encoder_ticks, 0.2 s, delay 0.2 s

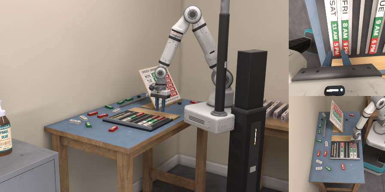R joints -51 22 137 2 21 117, 278 278 79, 0 1 -100, 92 38 0, 29. Torso joints 545. Base. Camera -1406 1527 669, 81 -54 -24, -56 -83 0
1463,2296,3606,2069,2287,3380,29,545,0,0,2048

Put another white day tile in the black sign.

1462,2296,3604,2069,2288,3381,29,545,37,3,2136
